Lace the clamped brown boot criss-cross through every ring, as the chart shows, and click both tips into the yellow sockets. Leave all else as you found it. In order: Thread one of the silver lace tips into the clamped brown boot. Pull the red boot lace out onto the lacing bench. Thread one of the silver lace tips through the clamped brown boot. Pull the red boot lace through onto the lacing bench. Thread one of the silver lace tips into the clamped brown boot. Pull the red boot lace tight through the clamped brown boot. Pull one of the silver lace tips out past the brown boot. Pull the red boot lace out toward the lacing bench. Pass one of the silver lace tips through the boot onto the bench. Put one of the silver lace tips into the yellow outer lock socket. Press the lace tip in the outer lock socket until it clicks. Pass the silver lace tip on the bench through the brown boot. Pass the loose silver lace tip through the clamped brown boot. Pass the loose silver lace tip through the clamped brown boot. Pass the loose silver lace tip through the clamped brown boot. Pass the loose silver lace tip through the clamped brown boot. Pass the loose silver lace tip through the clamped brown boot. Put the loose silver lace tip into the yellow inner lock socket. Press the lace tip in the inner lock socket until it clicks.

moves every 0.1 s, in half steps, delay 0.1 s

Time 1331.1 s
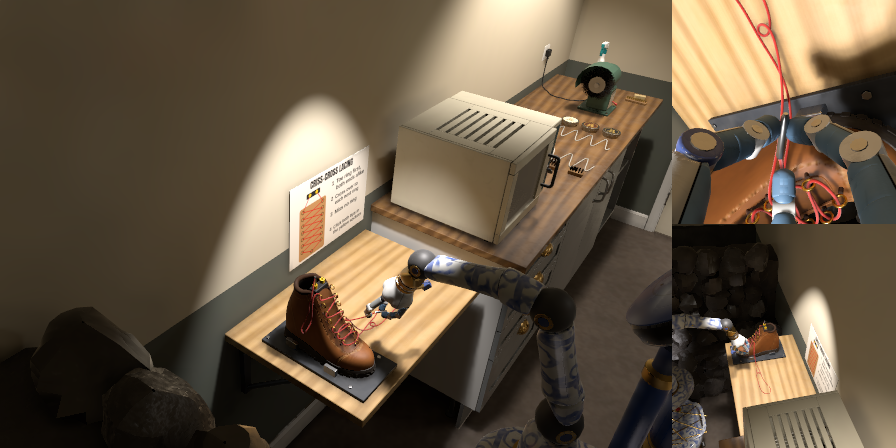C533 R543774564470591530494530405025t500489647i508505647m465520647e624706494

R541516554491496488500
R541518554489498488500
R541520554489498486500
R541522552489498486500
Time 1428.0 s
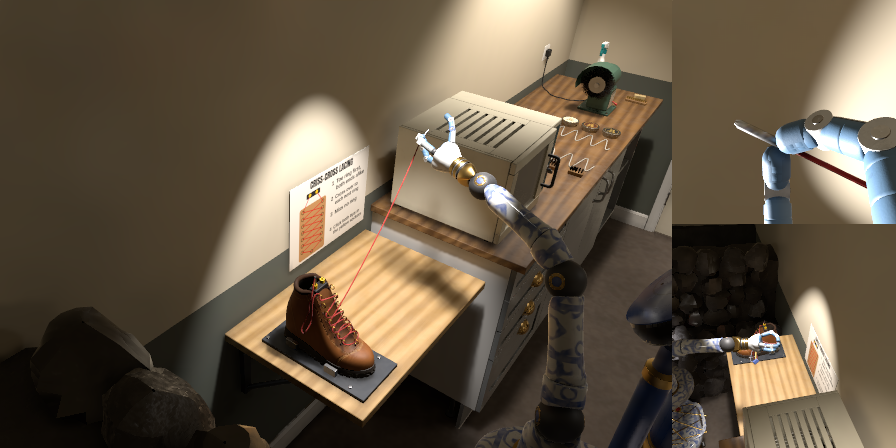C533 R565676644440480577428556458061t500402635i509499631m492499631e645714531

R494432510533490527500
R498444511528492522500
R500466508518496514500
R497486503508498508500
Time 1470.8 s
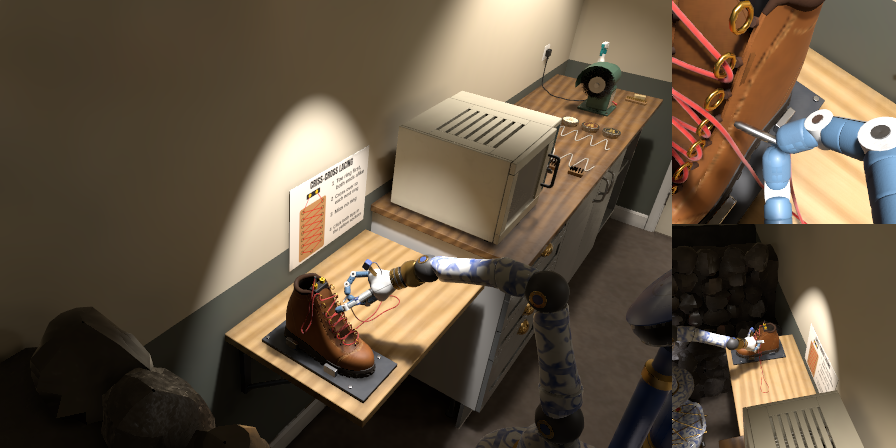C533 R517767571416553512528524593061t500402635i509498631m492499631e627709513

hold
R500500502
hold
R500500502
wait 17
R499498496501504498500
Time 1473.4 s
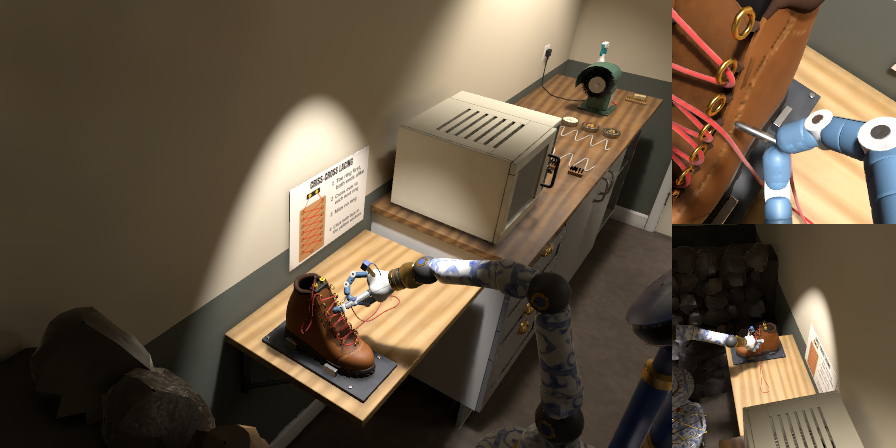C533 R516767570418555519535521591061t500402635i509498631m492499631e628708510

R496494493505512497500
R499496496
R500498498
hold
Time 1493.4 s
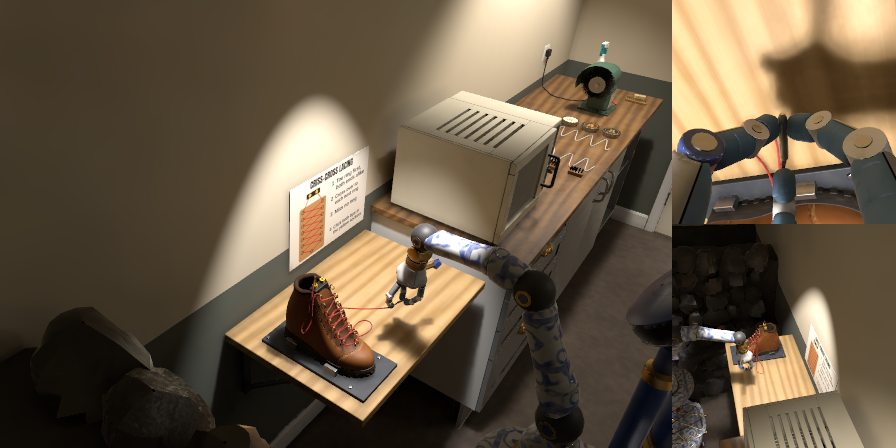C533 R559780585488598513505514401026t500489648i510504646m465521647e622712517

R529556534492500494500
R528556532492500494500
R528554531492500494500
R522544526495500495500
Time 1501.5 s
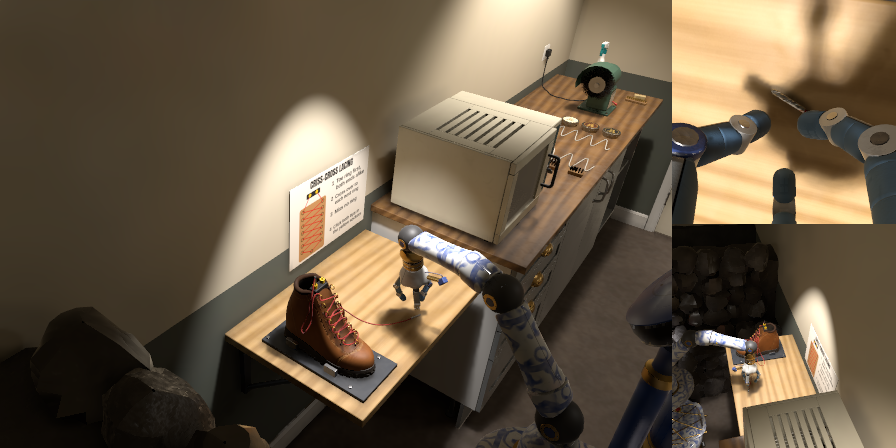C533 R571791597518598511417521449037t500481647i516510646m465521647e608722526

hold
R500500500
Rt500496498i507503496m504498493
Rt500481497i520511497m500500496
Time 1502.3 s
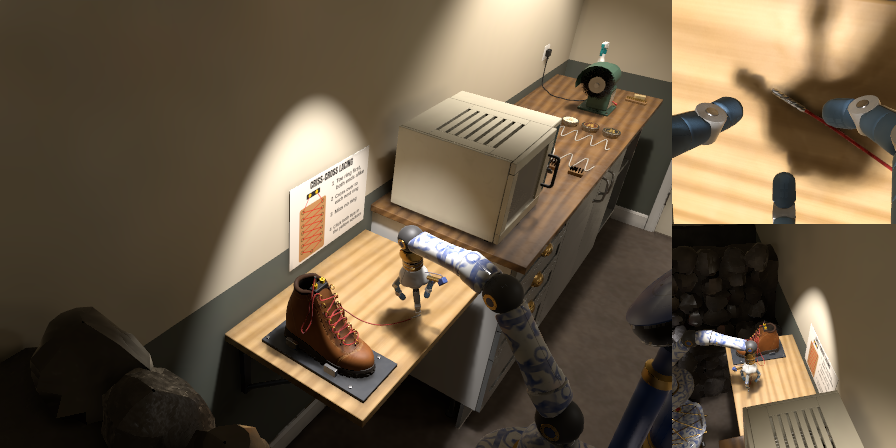C533 R571791597518598511417521449069t500457646i535520646m461523645e608722526

Rt500481500i518511500m484509500
Rt500480500i515509500m486509500
Rt500481500i513507500m487508500
Rt500486500i510506500m489506500
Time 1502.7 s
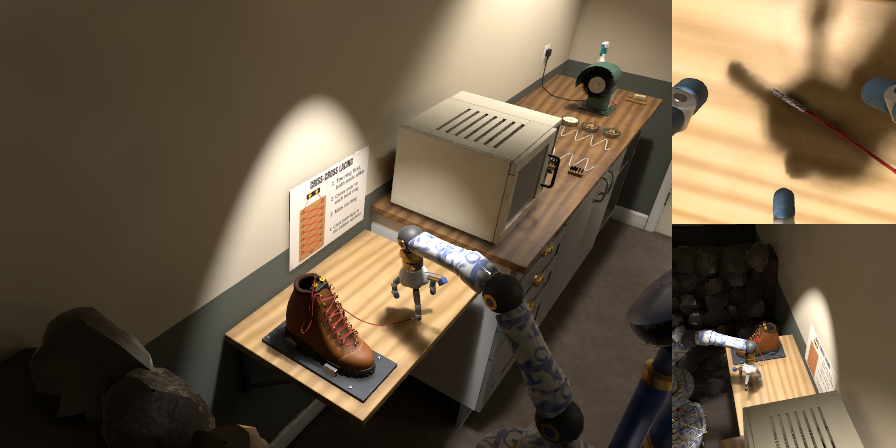C533 R571791597518598511417521449117t500434647i558533647m443533647e608722526

Ri507504500
Rt500497501i506504500m494503500
Rt500498500
Rt500497499
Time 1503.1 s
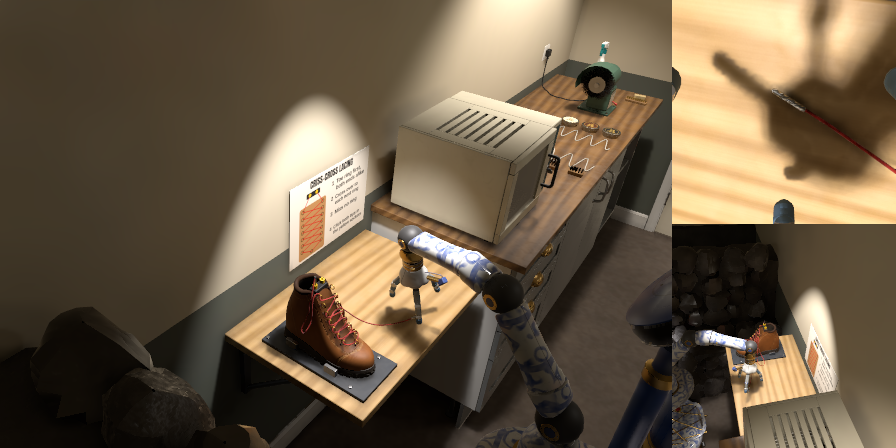C533 R571791597518598511417521449142t500420647i569540647m431539647e608722526

Rt500499499
hold
hold
hold
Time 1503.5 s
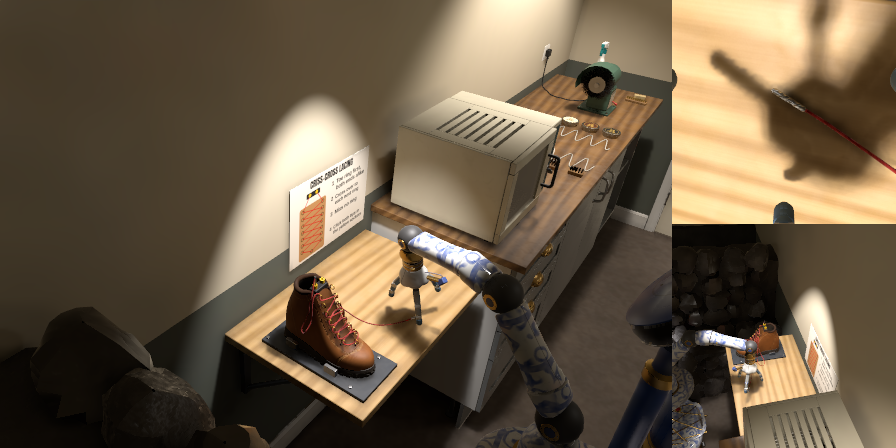C533 R571791597518598511417521449142t500418646i571541647m429541647e608722526

hold
hold
Rt500501500i500499500
Rt500507500i495497500m505497500
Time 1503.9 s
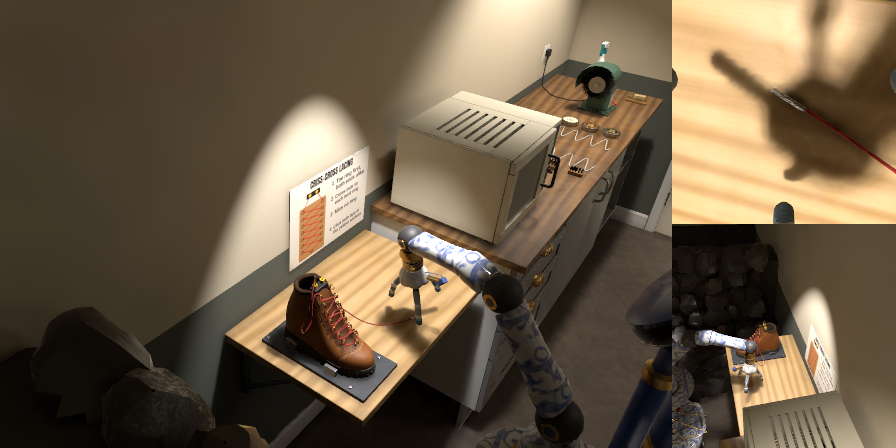C533 R571791597518598511417521449142t500418646i571541647m429541647e608722526

Rt500513500i490494500m510494500
Rt500512500m510494500
Rt500509500i491495499m509495499
Rt500506500i491495499m509495499
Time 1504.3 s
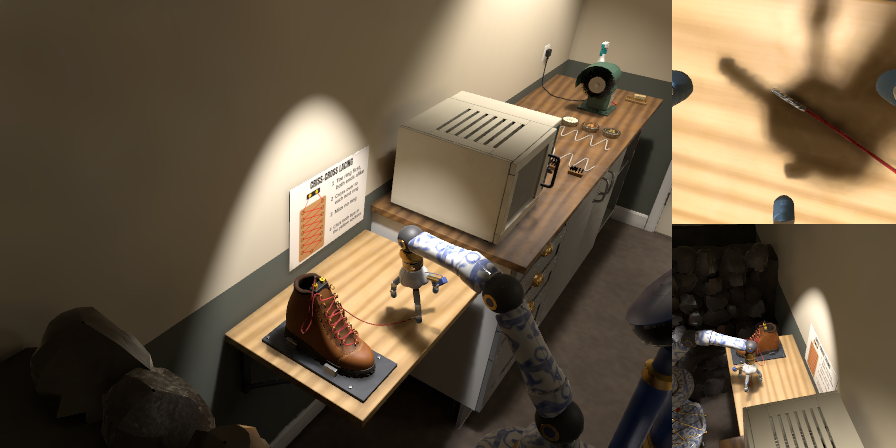C533 R571791597518598511417521449127t500429647i562536647m438536647e608722526

Rt500505500i491495500m510495500
Rt500505500i490494500m511494500
Rt500506500i489494500m511494500
Rt500507500i490494500m511494500
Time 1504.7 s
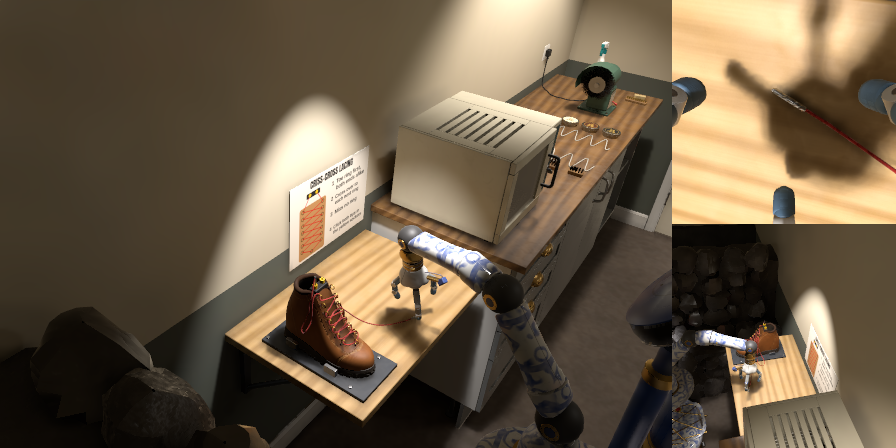C533 R571791597518598511417521449106t500437647i552530647m449530647e608722526

Rt500508500i490494500m511494499
Rt500508500i490494496m510494495
Rt500508500i490494493m510494491
Rt500508500i490494489m511493487
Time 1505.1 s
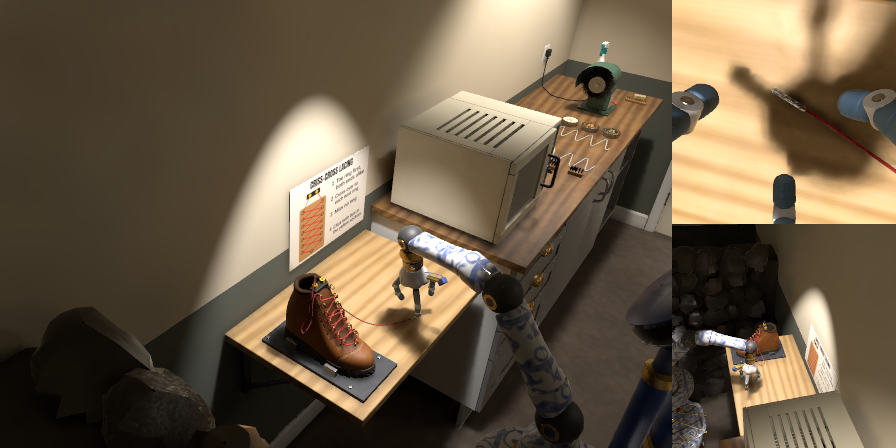C533 R571791597518598511417521449081t500445647i540523646m462522645e608722526

Rt500509498i489494489m510494490
Rt500512493i490494492m510494494
Rt500512490i490494496m509495498
Rt500513488i492495499m511494500
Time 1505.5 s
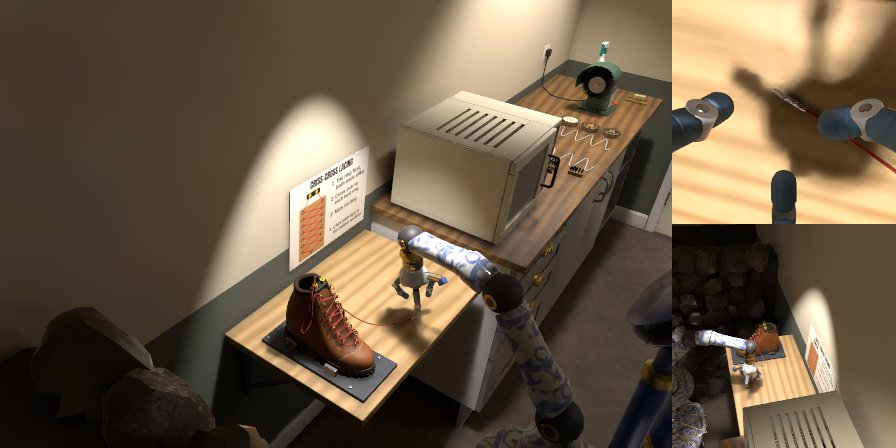C533 R571791597518598511417521449053t500457645i527515634m474515633e608722526

Rt500511492i491495500m504498500
Rt500509495i496498500m504498500
Rt500507499i495497500m503498500
Rt500505500
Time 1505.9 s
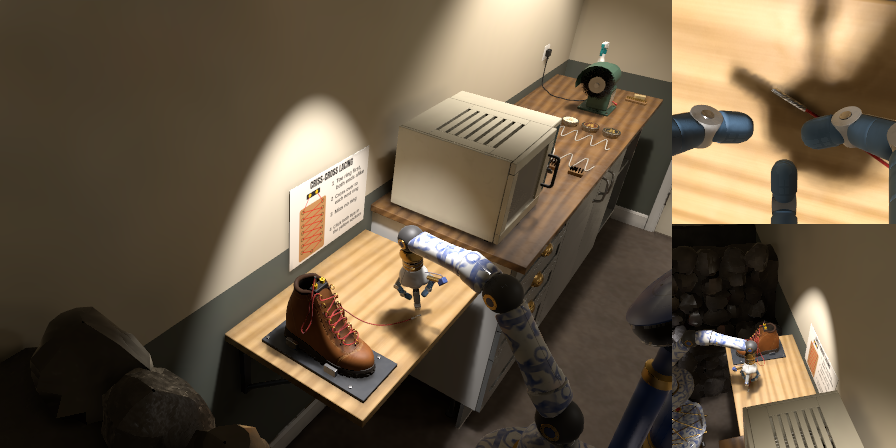C533 R571791597518598511417521449030t500471633i517510633m482510633e608722526

Rt500505500
Rt500507500
hold
Rt500505500
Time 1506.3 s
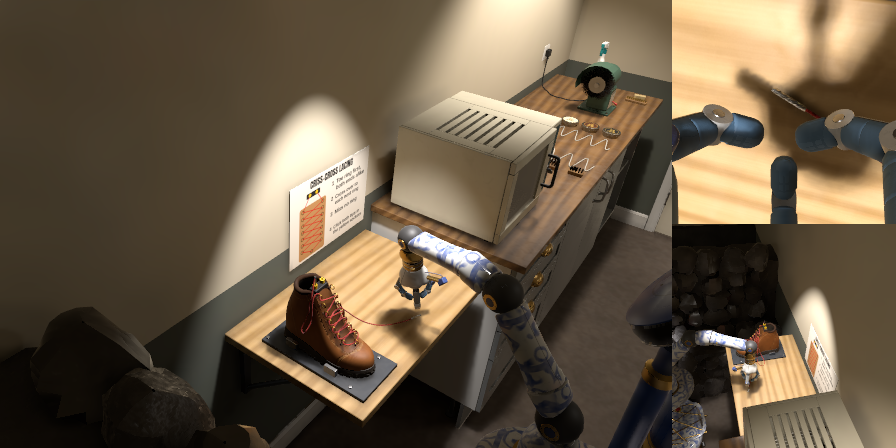C533 R571791597518598511417521449022t500478633i515508633m485509633e608722526

Rt500501499i497498498m504498498
Rt500501500i500501500m500500499
Ri501500500m499500500
Rm498501501
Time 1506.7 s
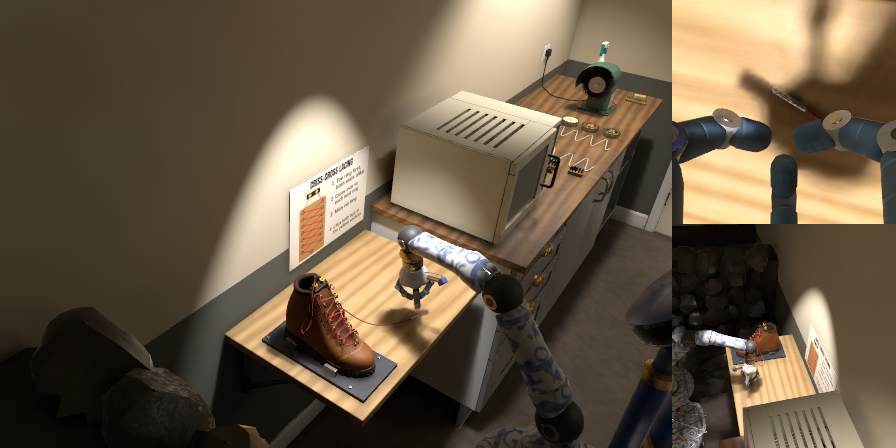C533 R571791597518598511417521449017t500482632i513508632m487508632e608722526

hold
Rt500498501
Rt500487506
Rt500485507
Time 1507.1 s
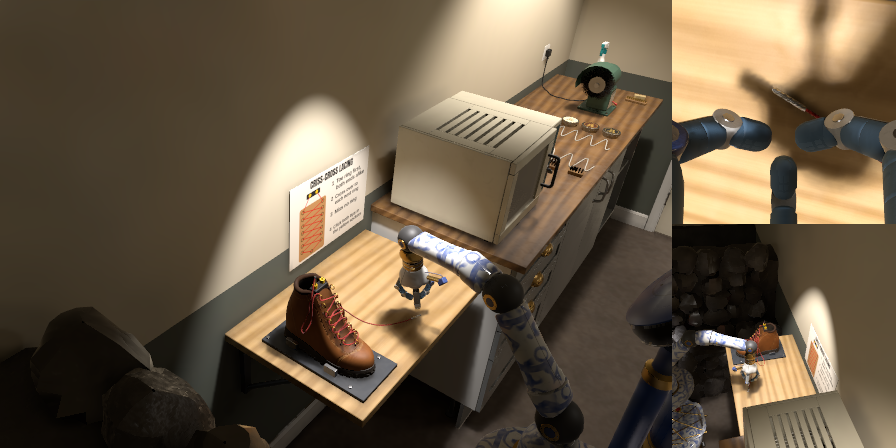C533 R571791597518598511417521449019t500482633i515508632m485508633e608722526

Rt500485507
Rt500484505
Rt500483504
Rt500483503
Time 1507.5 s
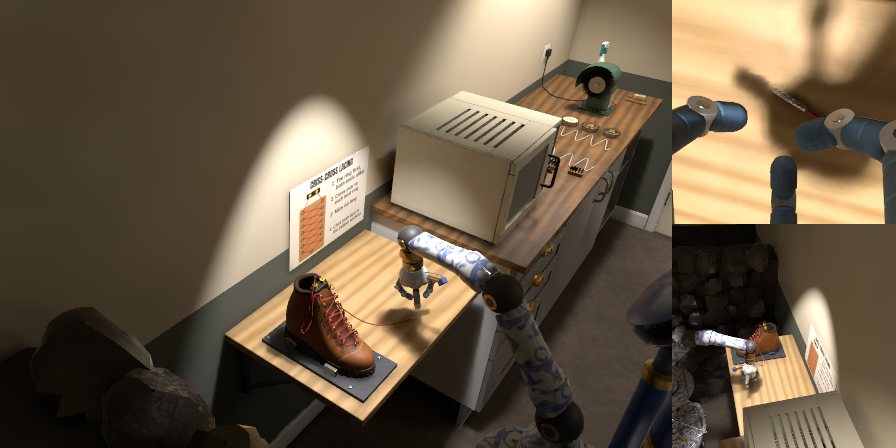C533 R571791597518598511417521449032t500462642i515508632m485508633e608722526

Rt500483502
Rt500482501
Rt500482500
Rt500482498
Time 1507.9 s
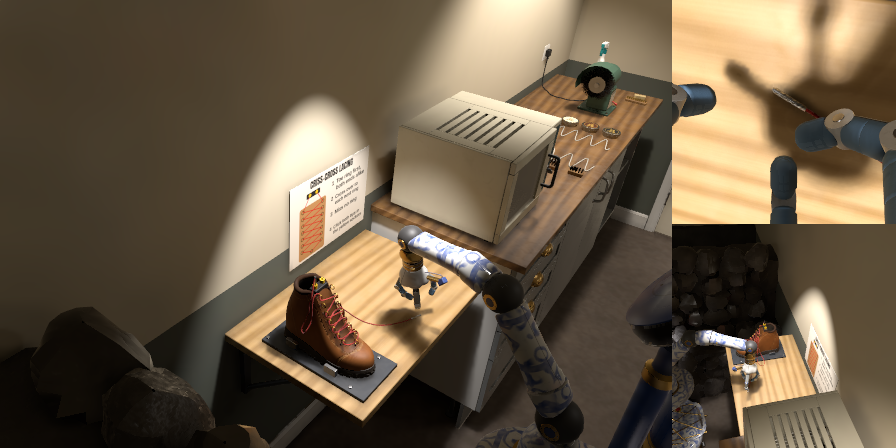C533 R571791597518598511417521449047t500440645i515508632m485508633e608722526

Rt500482497
Rt500482496
Rt500482494
R500506500t500482493
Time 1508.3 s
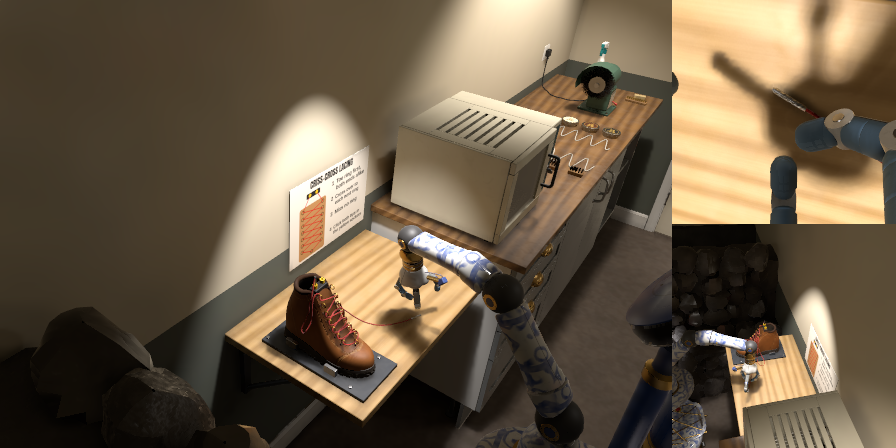C533 R571791597518598511417521449062t500418641i515508632m485508633e608722526

R500518500t500484493
R500534500
R502546500t500494497
R502546500t500496497
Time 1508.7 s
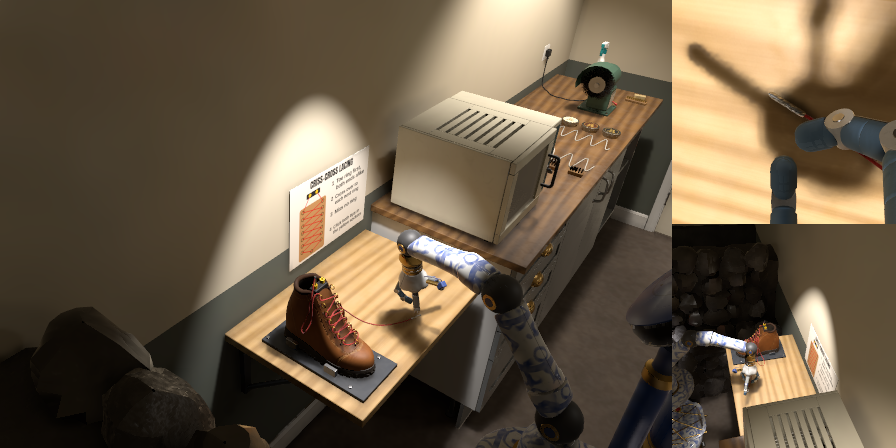C533 R571796597518598511417521449074t500400634i515508632m485508633e608723526

R500538500t500496497
R500524500t500495497
Rt500494496
Rt500494496
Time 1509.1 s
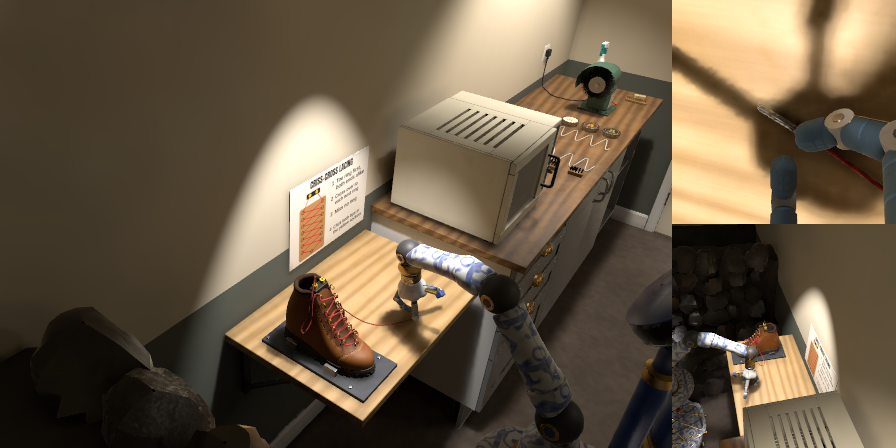C533 R571803597518598511417521449077t500395631i515508632m485508633e607724527

Rt500495496
hold
R500506500
R501516498502502500500
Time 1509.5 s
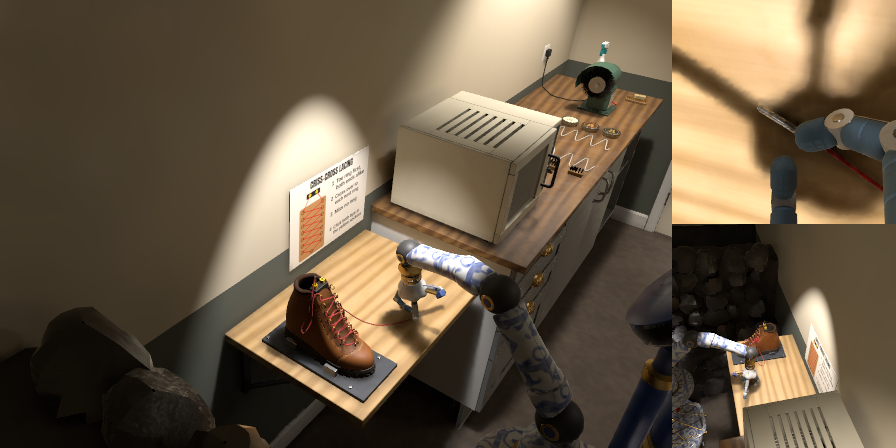C533 R571803597518598511417521449081t500389626i515508632m485508633e607724527

R501522498
R501520498
R500514498
hold
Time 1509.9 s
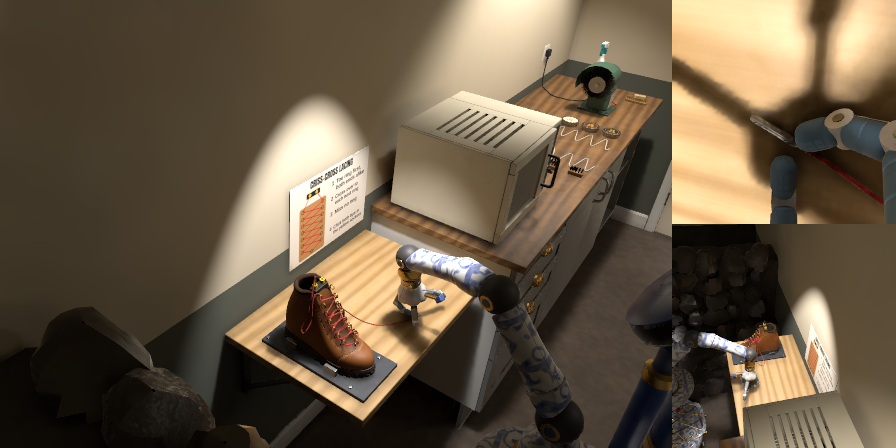C533 R571807597518598511416521450081t500389626i515508632m485508633e606724527

hold
R500500500
hold
R500502500
hold
R500502500
R500502500
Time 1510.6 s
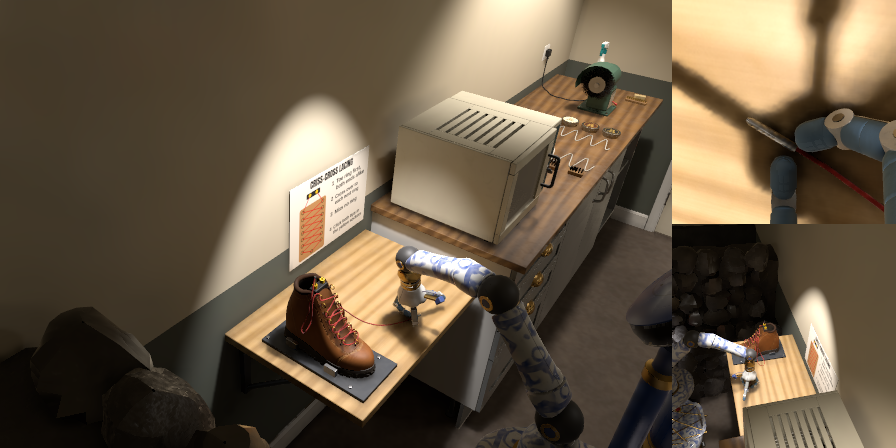C533 R571808597518598511416521450081t500389626i515508632m485508633e606724527

R500504500
R500504500
R500504500
R500500500
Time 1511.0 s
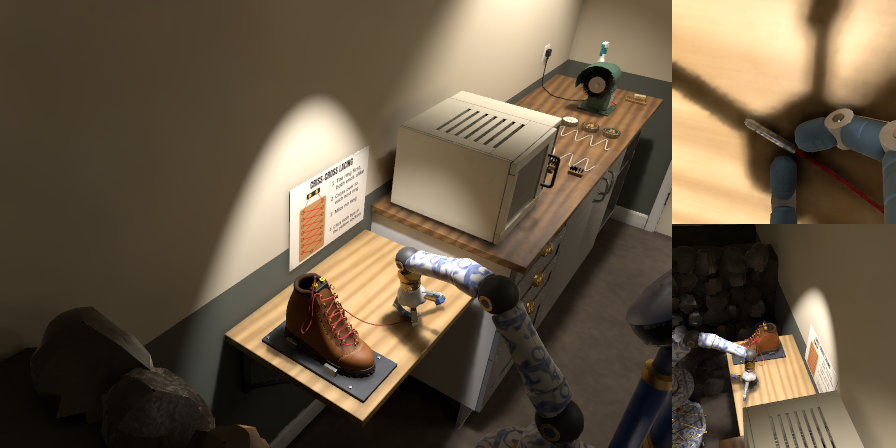C533 R571808597518598511416521450081t500389626i515508632m485508632e606724527

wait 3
Ri500501500
hold
Rt500526518i497499500m503498500
R502502501t500534520i496498500m504498500
R504502501t500531517m504498500
Rt500520506i496498500m504498500
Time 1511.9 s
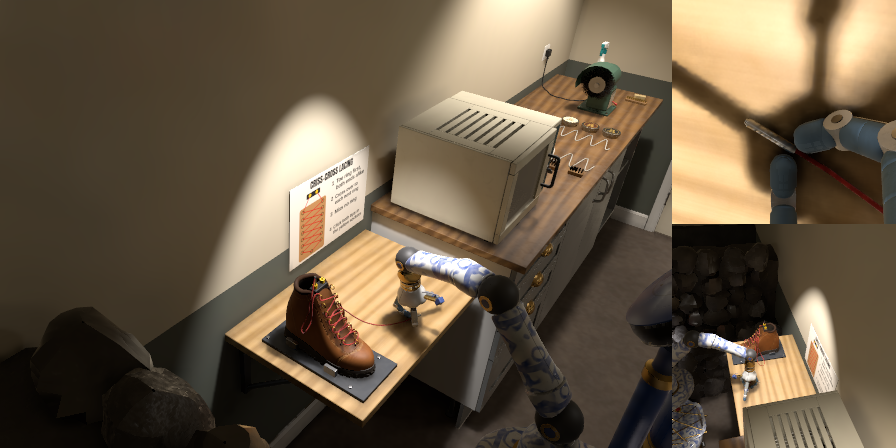C533 R571808597518598511416521450066t500407641i513507632m487507632e606724527

Rt500514502i496498501m504498501
Rm504498500
Ri496498500m504498500
Rt500501500i500501500m500501500
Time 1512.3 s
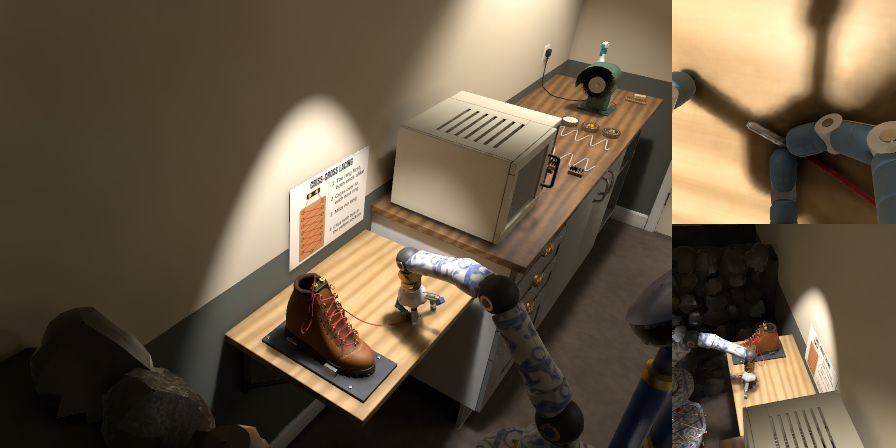C533 R571808597518598511416521450044t500430647i509505633m491505633e606724527

Rt500499500i500501500
Rt500498500
Rt500494500i499499499m502500499
R500502500t500499501i496497497m505498497
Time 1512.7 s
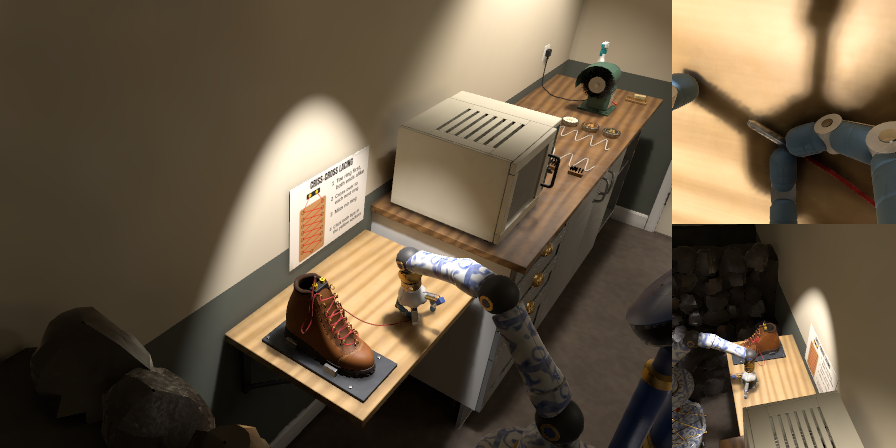C533 R571808597518598511416521450044t500431647i509505633m491505633e606724527

Rt500507502i491495494m509495494
Rt500516502i487493490m513493490
Rt500514502
hold
